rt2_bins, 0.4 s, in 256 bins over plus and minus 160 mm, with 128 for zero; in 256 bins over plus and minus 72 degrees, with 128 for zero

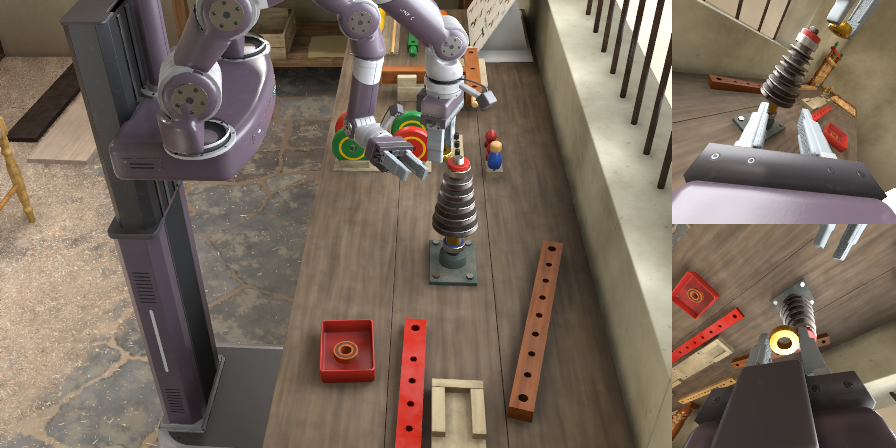R 495 -89 1102, -1 0 -100, 38 93 0, 41. L 444 53 953, 58 -82 -5, -77 -56 30, 42. Base. Camera 447 -1319 1869, -10 79 -61, 99 9 -5

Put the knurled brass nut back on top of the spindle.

0 152 139 125 128 128 146 170 128 128 128 128 128 128 140 128 128 128
